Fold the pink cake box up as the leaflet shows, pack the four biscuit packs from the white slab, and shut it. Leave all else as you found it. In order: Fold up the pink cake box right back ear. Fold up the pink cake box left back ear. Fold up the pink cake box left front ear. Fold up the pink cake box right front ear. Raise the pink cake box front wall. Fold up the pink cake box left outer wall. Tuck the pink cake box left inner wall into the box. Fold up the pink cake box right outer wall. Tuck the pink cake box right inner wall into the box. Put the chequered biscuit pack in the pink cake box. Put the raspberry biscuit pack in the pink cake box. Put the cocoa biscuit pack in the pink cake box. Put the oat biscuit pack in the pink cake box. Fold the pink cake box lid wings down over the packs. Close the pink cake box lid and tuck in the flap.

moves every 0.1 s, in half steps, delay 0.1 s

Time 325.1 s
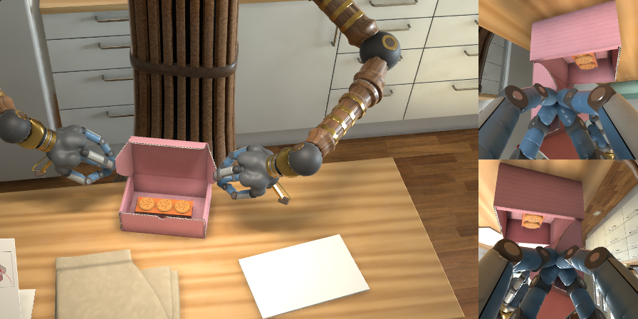C545 R435834570573564522524446581005t500487675i507500676m498511678r492499675e325771641 L506835564432564536508555417004t500511677i513498679m501487679r488498678e609771627

R544496488t500496502i502500501m499498499r497502502 L454498496e467500461
R541498496500498500500m499498499 L458498506t500498499i495499498m499506497r504498499
R537498503m499498499 L463498509497500501500t500489494i483499490m499518489r516498490
R529498505t500506497i493501495m499490494r507502496 L470498508t500482488i472499480m499528479r528498480
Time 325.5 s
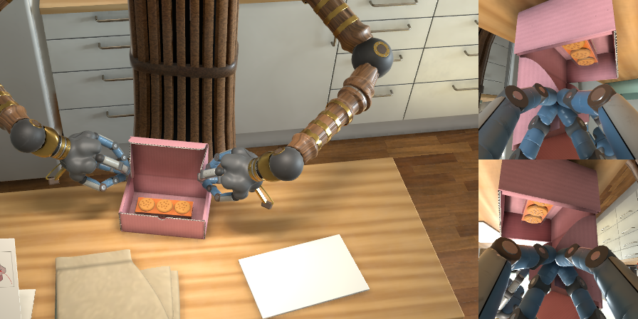C545 R444834569572564525521445581010t500483677i509499677m498513678r489499677e330772634 L497835564433564537505554416001t500509677i512498678m501489678r488497678e604772622

R516498504t500515492i481501486m499478485r519502487 L484498507t500484489i475499481m498526481r526499481
Rt500521488i473501479m499470477r527502479 Lt500491495i484499489m498517489r516499490
Rt500515491i479501484m499476482r521502484 Lt500498499i493500496m498507496r507499496
Rt500507496i488500492m500485490r512501492 Lt500503501i501500500m498500499r500499500
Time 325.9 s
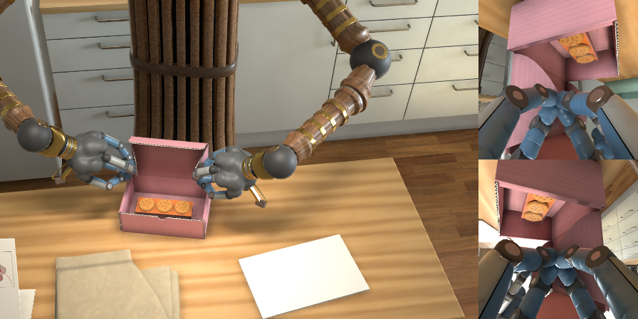C545 R446834569572564525521446581004t500488675i507500675m499511677r492499675e331772633 L495834564433564537505554416000t500508676i512499677m501489677r489497677e604773622

Rt500501499i496500498m500494496r503500498 Lr500500499
Rt500496501i503499501m500501500r496500501 Li499500499m499501499r501500499
R502500501t500497501i503499501r497500501
R503500502 Lt500494497i490500495m499509495r509500495
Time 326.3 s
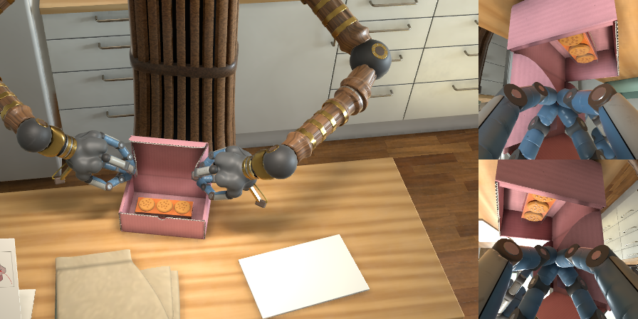C545 R446834569573564525521446581010t500484676i510499676m499513677r488499676e331772633 L495834564433564537505554416003t500510677i514499678m501488677r487498678e604773622

R503500502t500501500i499500500m500498499r500501500 Lt500486492i479500486m499521486r521500486
Rt500510495i487500492m500486491r513501492 Lt500487492m499520486
Rt500519490i476501483m500475482r524501483 Lt500495497i490500494m498510494r510500494
Rt500519489i475500481m499474481r524501482 Lt500502501i499500500m498500500r501500500
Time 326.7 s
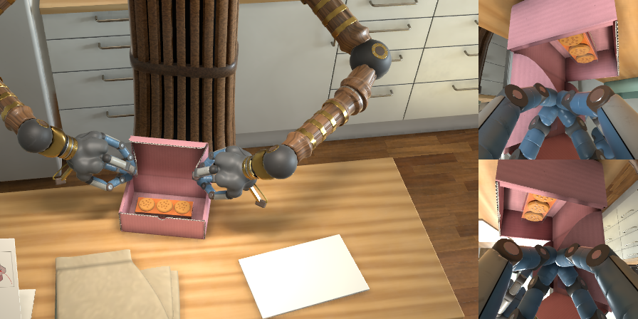C545 R446834569573564525521446581004t500487675i508499675m499511676r491498675e331773633 L495834564433564537505554416000t500508676i512499677m501490676r489498676e604773622

Rt500511494i485500489m499483489r515501490 Lt500503501i501500500m498499500r500500501
Rt500504497i493499495m499492495r506500496 Lm499499500
Rt500498501i502500501m499501501r497499502 Li499500499r501500499
Rt500497501i503499502m499502501r496499502 Lt500498499i496500498m499503499r504500497
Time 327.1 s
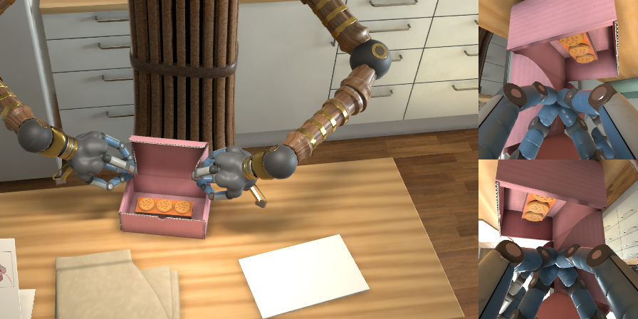C545 R446834569573564525521446581006t500486676i509499675m499511676r490498675e331773633 L495834564433564537505554416003t500511677i514499678m500488676r487498678e604773622

Lt500489494i483500490m498515491r517500489
Rr499500501 Lt500483489i474500482m498524483r525500482
Rt500506497i493500496m499492496r507501496 Lt500490494i484500489m499515490r516499489
Rt500514492i481500487m499481488r521501487 Lt500497498i494500496m499505497r507500496
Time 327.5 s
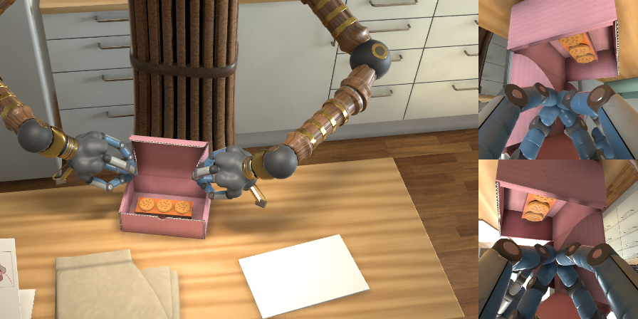C545 R446834569573564525521446581008t500484677i510499676m499512676r488498676e331773633 L495834564433564537505554416000t500508675i512499676m500491675r489499676e604773622

Rt500519488i474501480m499474481r528501480 Lt500503501i501500501m499498501r499500501
Rt500511493i484500488m499483488r518501488 Lm500498501
Rt500505497i493500495m499492495r509501495
Rt500498501i502499501m500501501r500500501
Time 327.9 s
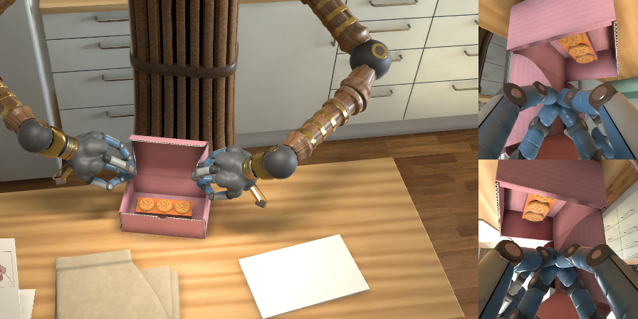C545 R446834569573564525521446581004t500486676i508499675m499510675r490498675e331772633 L495834564433564537505554416003t500511677i514500678m501489676r486499678e604773622

Rt500497501i504499502m500503502r497500502 Lt500494497i490500494m499507496r509500494
Rr498500501 Lt500486491i479500485m499519487r521500485
Lt500481487i472500478m499526480r528500478
Rt500505498i495500497m500496498r505500497 Lt500488492i481500487m499517488r519500487
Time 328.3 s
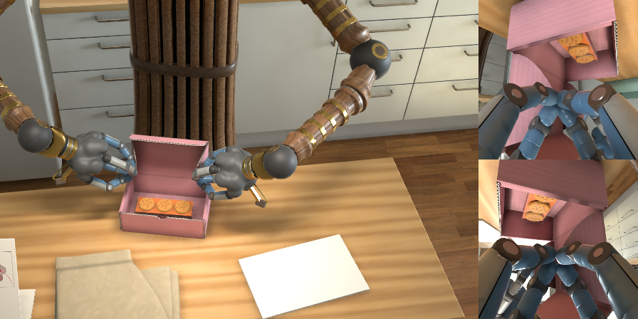C545 R446834569573564524521446581009t500483677i512498676m499512676r488497677e331772633 L495834564433564537505554416000t500508675i512500676m501491674r489499675e604773622

Rt500514493i482501489m499484490r517500489 Lt500495497i490500494m499507495r510500494
Rt500521487i472501479m499474480r527501479 Lt500502501i499500500m498498501r501501500
Rt500514492i480500487m499482487r519501487 Lt500503501i501501501m499496502r499501501
Rt500506496i490500494m500491494r510501494 Lt500502501r500501501
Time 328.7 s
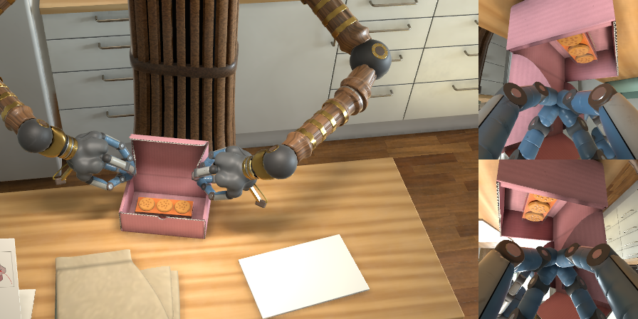C545 R446834569573564525521446581002t500487676i508499674m499509674r491498675e331773633 L495834564433564537505554416002t500511676i514500677m500489675r487499677e604773622

Rt500500499i499501500m501500500r501500500 Li499501500
Rt500497501i503501502m500503502r497500502 Lm499499501
Li498500499
Lr502501499
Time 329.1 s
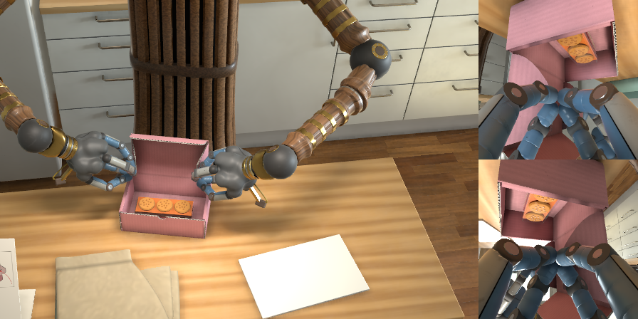C545 R446834569573564524521446581009t500484677i511499677m499512676r488498677e331772633 L495834564433564537505554416004t500512677i514501678m500488676r486500678e604773622

Rt500504498i495501497m500496497r505500497 Lm498500501
Rt500513493i483501488m500484489r517500488 Li498501499
Rt500520487i473501479m500474480r527500479
Rt500515491i480501485m500480486r520500485 Lt500498500i497501499r503500499
Rt500507496i489500493m500489494r510500493 Lm498500500r503501499
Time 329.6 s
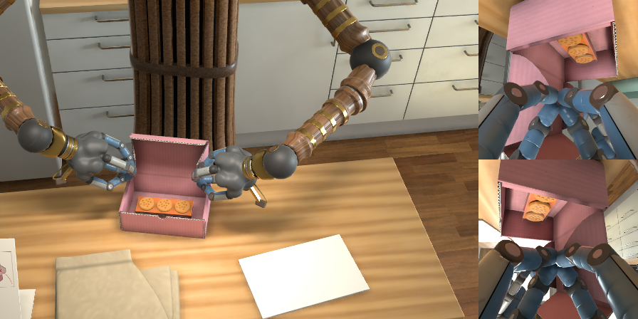C545 R446834569573564525521446581003t500487675i508499674m499510674r491498674e331773633 L495834564433564537505554416004t500512677i514501677m500489676r486500678e604773622

Rt500501500i498500500m500498500r502501500
Rt500497502i504500503m500503503r496501503
Ri503499502r497501502
Rt500499500 Lm498501500
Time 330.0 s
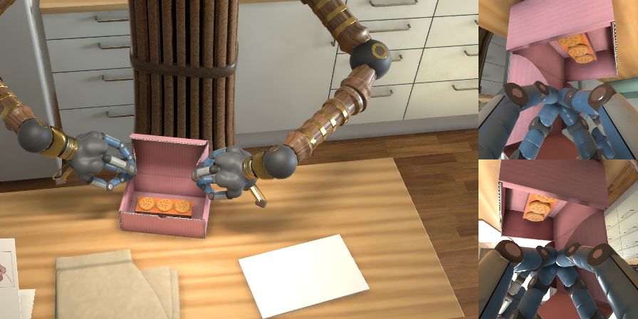C545 R446834569573564524521446581008t500485677i511499676m499512676r488498676e331772633 L495834564433564537505554416003t500511678i514501678m500488676r487500678e604773622

Rt500502499i498500499m499498499r502501499
Rt500512493i484500490m499486490r515501490 Li497501499
Rt500519488i474500481m499475481r526501481
Rt500516490i478500484m499479484r521501484 Lm497501500r503501499
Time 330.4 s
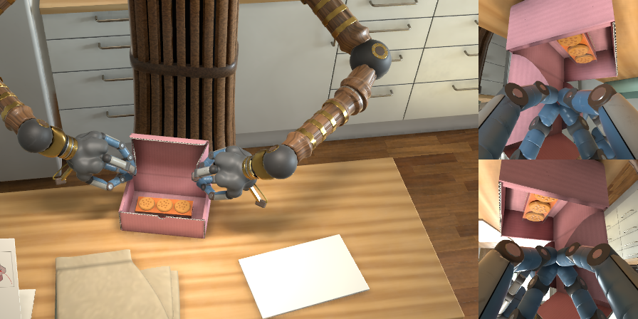C545 R446834569573564525521446581003t500487676i509499675m499510674r490498675e331773633 L495834564433564537505554416003t500511678i513501678m500489676r487501678e604773622

Rt500508496i487500492m499488493r512501493
Rt500502499i497501498m500497499r503500499
Rt500497502i503501502m500503503r497500503 Lr504501498
Rt500498501m500503502r498500502
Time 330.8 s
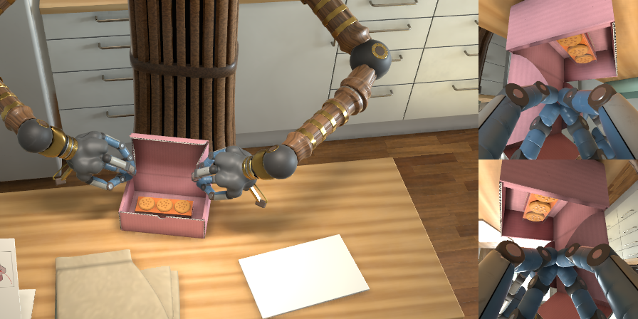C545 R446834569573564524521446581006t500486677i510499676m499511676r489498676e331772633 L495834564433564537505554416002t500511678i513501678m499489677r487501679e604773622

Lt500498499
Rt500501499i499500499m500499499r501500499
R496498502t500506497i493500496m500493496r507500495 L503498502
R476496502496504500500t500503498i497501498m500497498r503501497e486494513 L522496501497494501500t500500499i500501500m498498501r501500499e514496512
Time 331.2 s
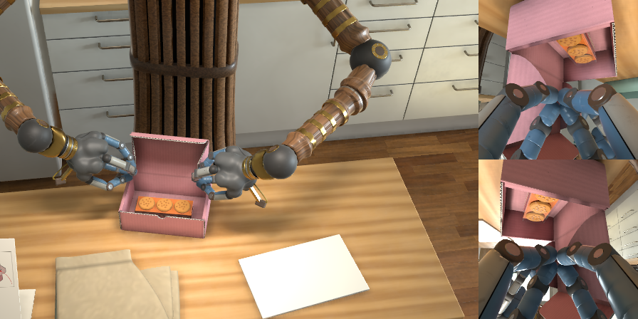C545 R446834569573564525521446581007t500485677i511499676m499511676r488498676e331772633 L495834564433564537505554416002t500511678i513501678m499490677r487501678e604773622

R455494502490508501500t500496500i508501501m500509501r492501501 L544494500493488500500t500505500i505501500m498493502r496500500e531496534
R449490505486508501500t500486502i521501503m500521503r479501503 L552492502487488502500t500513501i514501501m498484502r487500501e538500547
R451490509484508500500t500484502i524501503m501524503r477500503 L549490503485488503500t500516501i519501501m498479502r481500501
R458492508484508500500i517500502m501520503r484500502 L542492503485488503500t500514501i515500501m500480502r484500501
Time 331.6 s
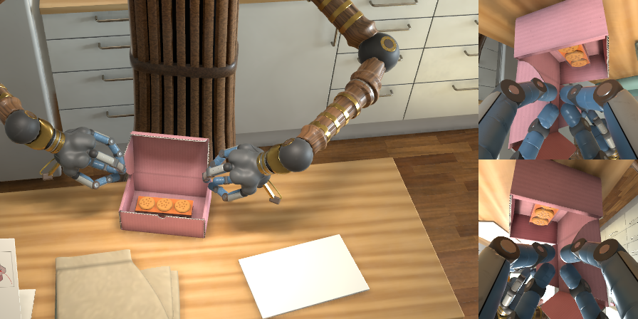C545 R436833569574566514526454585032t500474678i526500678m499526677r473499678e323771643 L505833564429566525512547412025t500523678i524502679m497478678r477501679e612772633

R465494510484508500500i507500501m501511502r494500501 L535492506485490503500t500507500m502485501r491500500
R469494510484508500500t500499501i500500501m500504502r500501501 L530494508483492502500i502499500m503492501r498500500
R472492512484508500500t500501500i498500500m500498500 L528494507482492503500i499499500m503498500r501499500e523506548
R476492514482508499500t500501500m500495500r502501500e480504551 L526492510484492504500m503502500e521508549
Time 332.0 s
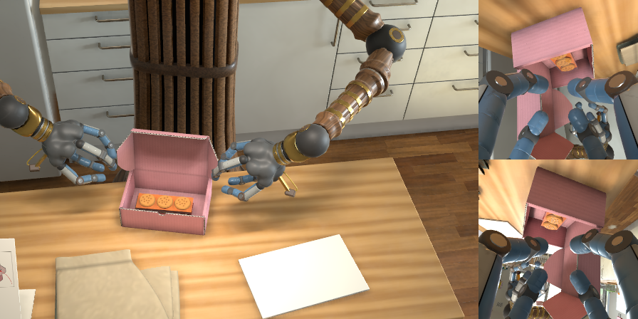C545 R429831570574567501531465588047t500470679i532500679m500536680r467500679e318772656 L512832564426567512518536408045t500530678i532502679m499465679r468501679e619774645

R478492515482508499500t500495500i504500500m500500499r496500500e482504552 L525492512484492504500t500505500i504499500m502497500r496499500
R480490514483508497500t500489500i510500500m500507500r491500500e486508552 L521492512482492503500t500511500i510499500m500493500r490500500
R486492517483508497500t500488500i512500500m500511500r489500500 L518490513482492503500t500512500i512499500m499490500r488500500
R490492517482508499500i508500500m500508500 L512490516484494504500m499493500
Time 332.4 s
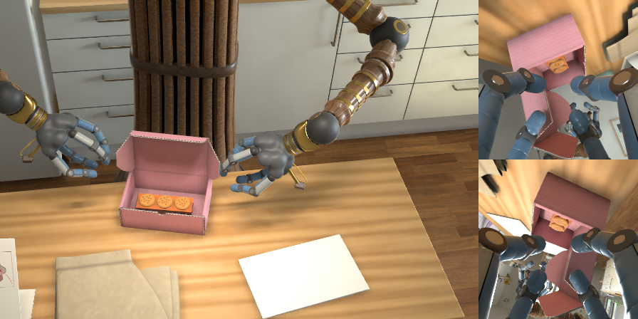C545 R425830573574565487537476590059t500461679i540500679m500539679r461500679e314774668 L517830566424565498523523405060t500539678i539501679m500460679r461500679e623777658

R492490518482506499500 L509490517484494504500
R495490520482506499500 L508490518482494503500i501500500m500499500r499500500
R498488520481506496500 L504488521481494505500
R501488522481506496500r501500500 L501488522483494506500m500501500
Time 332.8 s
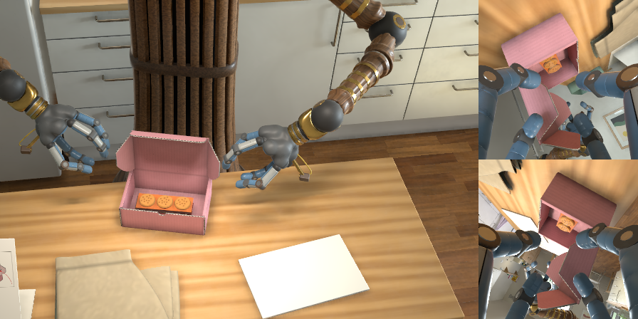C545 R423827576574562474541488591067t500457679i543500679m500543679r457500679e313777681 L519828569422562486526511404066t500543678i543500679m500457679r457500679e623782671

R501488522482506499500m500499500 L501488522483494506500
R501490522482506499500 L501490522483494506500
R501490522481504496500 L500490521482494503500e493516553
R502490520481504496500 L499490522482496503500e494514552
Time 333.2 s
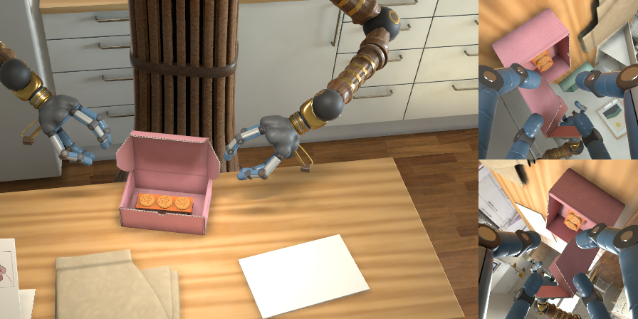C545 R424825580574556463544500590066t500457679i543500679m500543679r458500679e314781693 L519826573421556474531499405066t500543678i543500679m500457679r457500679e622786684

R504490521480506498500t500497500i502500500m500503500r497500500e507512548 L500490521483496506500t500503500i503500500m500496500r497500500
R505490519482506499500t500492500i508500500m500509500r491500500e499496538 L496490519483494506500t500509500i509500500m500491500r491500500
R508490518483504497500t500491500i509500500m500509500r491500500e491482525 L494490519483494506500m500491500e495504545
R512492516481504496500m500507500r493500500e487476518 L492492518481496505500e508486534
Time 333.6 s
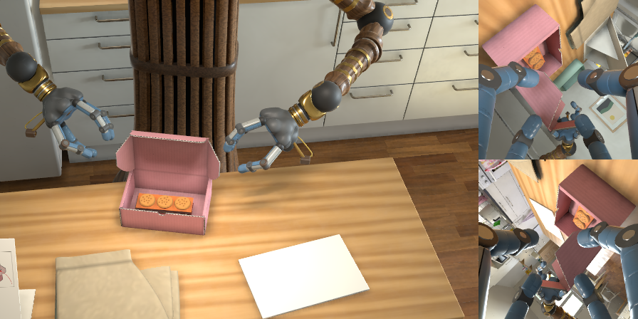C545 R425823583573549453548512587079t500450679i549500679m500549679r451500679e314780702 L518823577420548464535488407080t500550678i549500679m500451679r451500679e620789696

R513494514480504498500e489480515 L488494516481496505500e510484527
R518494513480504498500e494488510 L483494513483496506500e508486523
R524496511481504496500e502504508 L479494513483498506500e507488516
R534498508483502497500 L467496513484498504500e507488504
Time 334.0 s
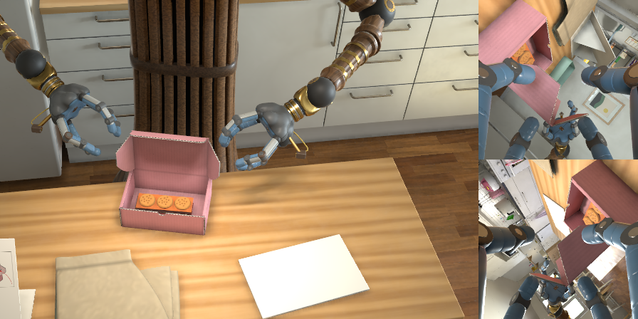C545 R429821585572540444551524583085t500448679i552500679m500552679r448500679e313778705 L514822579420540456538476410084t500552678i552500679m500448679r448500679e622786701

R545498503486502497500e533550510 L457498510486498504500e509488489
R549498498492502498500e536554498 L450500506492498502500e518478464
R552502493e533552482 L448504502e526468439
R547508483503500499500e529542466 L451508493502500501500e523470423
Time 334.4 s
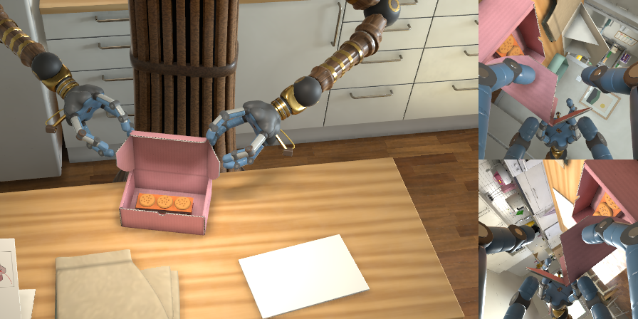C545 R440821585572535441552529580085t500448679i552500679m500552679r448500679e320789705 L504822580420535452539471413084t500552678i552500679m500448679r448500679e625781693

R540514474509500501500e527538458 L457512482507500500500e504492429
R534518469519500499500e527534444 L461518475519500499500e488514433
R530520469529500498500e526530434 L465520473529500498500i500499500e481522432
R521518475529500498500 L473518478529500498500
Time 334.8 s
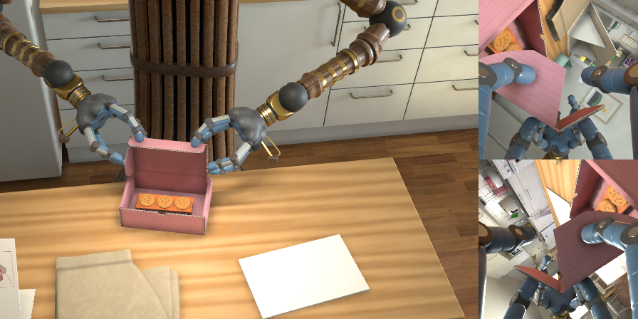C545 R448826578573542446552517584085t500448679i552499679m500552679r448500679e326796693 L495826575420542458539483409084t500552678i552501679m500448679r448500679e624782678

R513512485522500499500i500501500 L483512486523500497500i501498500
R509508489519500499500 L487508490520500498500
R509508489519502499500i500502500 L487508490519500499500
R506508485520502498500 L489510487519500499500i501497500e483516469
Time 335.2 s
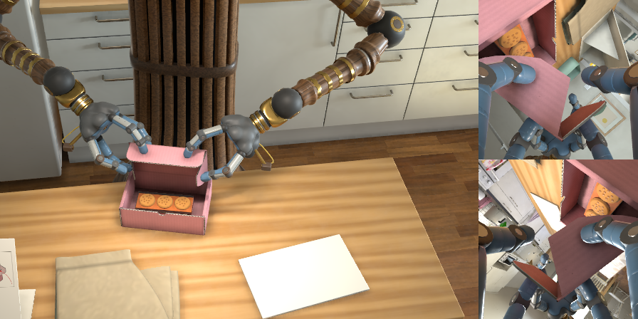C545 R450828575573550454552503585085t500448679i552498679m500552679r448500679e327797683 L492829572420549465539498408084t500552678i552501679m500448679r447500679e623782668

R504508484520500498500i500503500e507500460 L493510484520500498500r501499499e480518470
R503510483519500499500e516510468 L495510485520500498500i500497500e487504463
R503512483520500498500i500503500e516510468 L495512485522500499500e492492454
R499516478527500497500e510498450 L496516479527500497500
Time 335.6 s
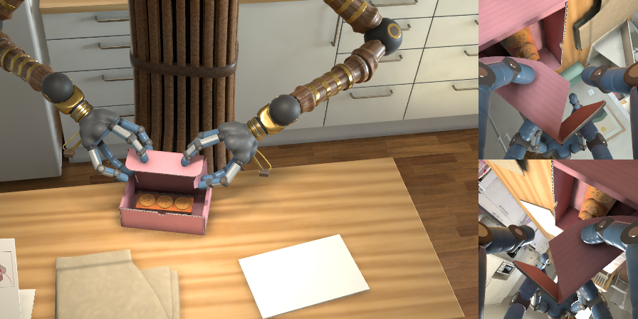C545 R450831571574556462552489585086t500448679i552499679m500553679r448500679e329798676 L492831568421555473539511408084t500552678i553501679m500448679r447500678e620783661

R499518474532500497500e506488437 L496520475532500497500i500497500
R500518477529500498500i500503500 L495518476529500498500i499497500
R498514483523502497500 L496514484524500498500
R499512486520502498500i499502500m499498499 L498512487520498498500r501501500
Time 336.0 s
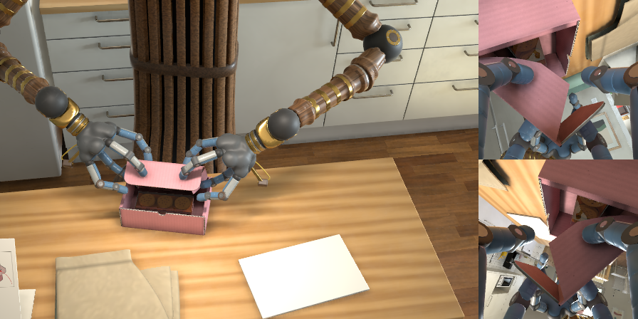C545 R450835566575561475552470580086t500448679i553500679m501553679r448500679e331795664 L491836563422561486539530413084t500552678i553499679m500448679r447499678e617780649

R500512488519500499500 L497512489520498498500r501501501
R500514488519500499500i498502500 L497514489520500498500i498498500
R498516487520502498500 L499516486520500498500i498498500r502502501
R498516487522502499500m499498500 L500518488522500499500
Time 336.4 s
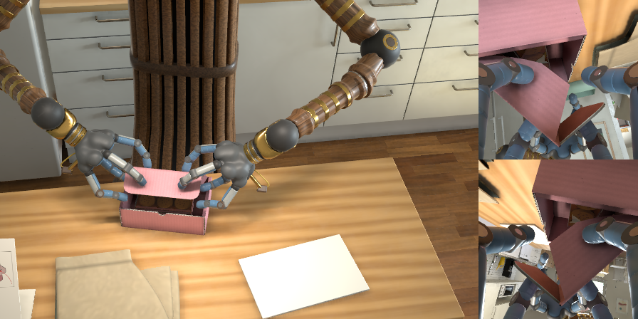C545 R450839563576564484551457574086t500448679i553500679m500553679r448500679e333794657 L491839560423563495540542418085t500552678i553499679m500447679r447499679e614779641

R498516487522500499500i498502500 L500518488522500499500
R494520487524500498500 L501522487524500498500i497498500e475494456
R492524486526500499500 L503524486527500497500r503501499e473492455
R495516493517500498500 L502514492517498498500e480496470
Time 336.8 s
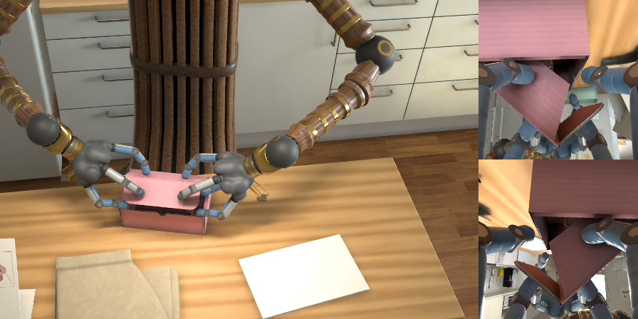C545 R449844560576565496551444565086t500448679i553500679m499553679r448500679e336792649 L491844557424564508540556428085t500552678i553499679m500447679r447500680e609778633

Rm500497500 L501504498i497499499m500502500
Ri497502499 Lt500502501
L500498504500500500500m499503500
Li498499499
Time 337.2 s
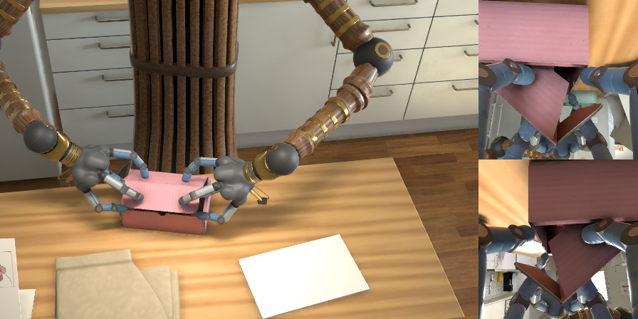C545 R449844560577564498550442564085t500448679i552500679m499553679r448500679e336792648 L491844557424564509540558429085t500551679i552500679m500447679r447500679e608778632

Rm501497499 Lt500502501r503501499
R497498501502502501500 L499500502501500498500
R484494504505502503500 L500498504504500489500t500503501
R467486509507500504500 L500496504506500481500i499499500m500503499
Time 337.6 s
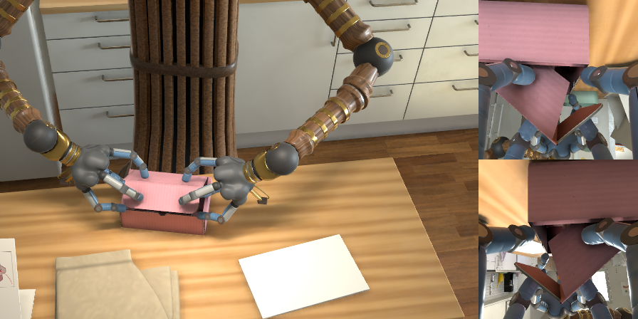C545 R447844560576565498551441563084t500448679i551500679m500551679r448500679e335791648 L492844557426566510542557430084t500551679i551500678m500447679r448500679e608776630

R461468524496500511500i499502500 L498494503506502478500m500503499r503500499
R464452539483500522500m500501500e447452520 L498492503503502479500
R469448549480500528500i501499500m500502500e443442518 L498490503500502479500
R483452555481500529500i502498500 L498490503499502478500t500499500
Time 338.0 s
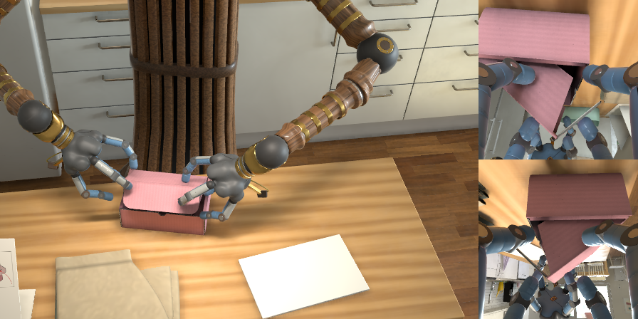C545 R439836567566575492559455567084t500448679i551502678m500551678r448500679e325782653 L492843557437577512550552430086t500554680i552500679m500448679r448501678e608766622

R508468562485502531500 L499490502499502478500t500499499e485450454
R532482569488502532500 L498492499500502479500e481448452
R552492574492502534500 L498492499500502479500r502499500e477454455
R563498575494504535500 L500492500499504478500i500499500
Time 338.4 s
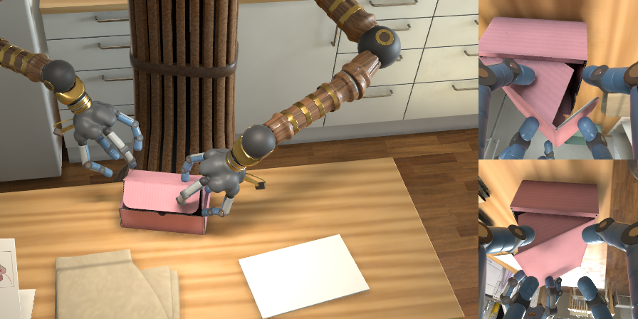C545 R444831581546587483569478569085t500448679i552500679m500552678r448500679e323775648 L492842557450586513556543429085t500553679i551499679m500448679r449501678e605755613

R566502577494506535500 L499492502499504478500i501501500
R566502577495506534500e585520404 L499492502500502479500r501499500
R566508570496506532500e603540412 L499494502500502479500
R564516562497504530500e615540416 L499494502499502481500m499501499
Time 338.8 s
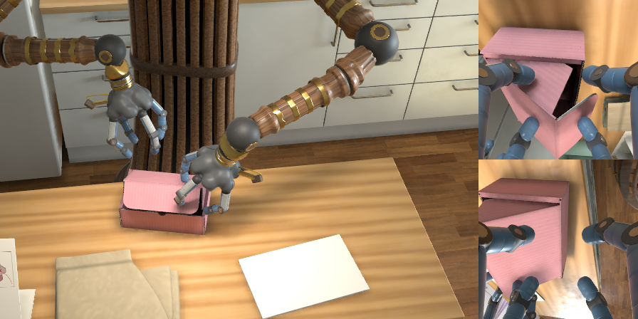C545 R457832597522595476575499566085t500448679i552500679m500552678r448500679e339779629 L492841557464593513561534428085t500553679i552500679m500448679r448500679e600747605

R564534548496504528500 L499494502499502481500m500501500r501499500
R569556533498504524500 L499494502499504478500
R567572520500504521500 L499492502499504478500m500501500r502500500
R563580511500504516500 L498492503499502478500
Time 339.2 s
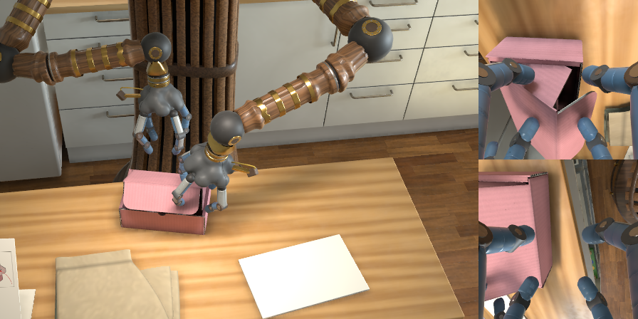C545 R471844604504597474576514563085t500448679i552500679m500552678r448500679e365787616 L493839557478597513563524427085t500553679i552500679m499448679r447499679e593739599

R548586500499502511500 L498492503499502478500
R527588485499500506500 L496492502500504479500m501501500e451468465
R509566480 L495494501503504479500
R500530488 L494498503507504479500r503501500
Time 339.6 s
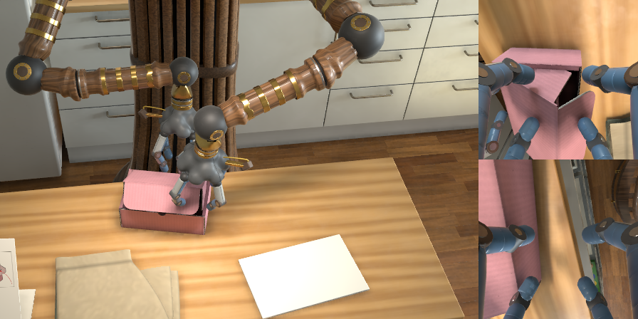C545 R478861601497597474576519562085t500448679i552500679m500552678r449501679e376792615 L493838557494599514565514425085t500553679i552500679m500448679r447500679e585733592

L495500504512502484500
L497502505512500491500m500499500r504500500
Rr497497500 L499504509511500497500
L502506513507502500500
